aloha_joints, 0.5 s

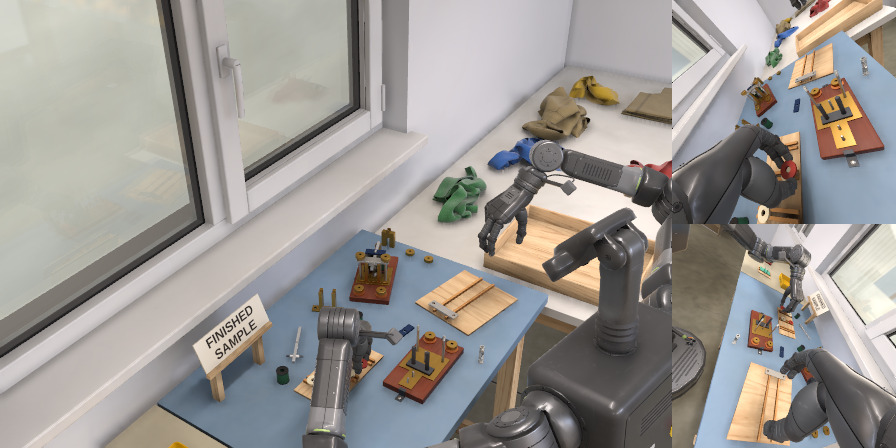R joints 125 66 -100 99 128 -75 -42, 448 -266 190, 0 0 -100, 26 96 0, 69, tips 15 5 125, 24 88 125, 6 89 125, -10 40 66, -22 39 59. L joints 64 47 -41 111 78 -80 -4, 486 160 76, 2 -2 -100, -57 82 -3, 20, tips 15 -29 124, 24 -64 126, 6 -63 125, -10 -42 56, -22 -42 51. Torso joints 218. Base. Camera -361 931 1167, 64 -54 -54, -67 -75 -4
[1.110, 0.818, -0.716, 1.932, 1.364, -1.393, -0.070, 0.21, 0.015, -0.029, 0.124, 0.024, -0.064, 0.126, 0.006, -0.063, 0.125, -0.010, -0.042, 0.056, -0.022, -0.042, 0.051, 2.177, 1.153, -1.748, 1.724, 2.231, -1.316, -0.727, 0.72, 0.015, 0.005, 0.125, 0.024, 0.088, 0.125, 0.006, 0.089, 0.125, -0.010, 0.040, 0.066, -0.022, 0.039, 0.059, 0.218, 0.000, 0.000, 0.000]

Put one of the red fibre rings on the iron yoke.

[1.207, 0.635, -0.837, 2.147, 1.005, -1.592, 0.613, 0.05, 0.016, -0.043, 0.120, 0.023, -0.056, 0.123, 0.006, -0.057, 0.123, -0.010, -0.043, 0.056, -0.021, -0.042, 0.051, 2.177, 1.153, -1.748, 1.724, 2.231, -1.316, -0.727, 0.72, 0.015, 0.005, 0.125, 0.023, 0.089, 0.125, 0.006, 0.088, 0.125, -0.010, 0.040, 0.066, -0.021, 0.039, 0.059, 0.218, 0.000, 0.000, 0.000]
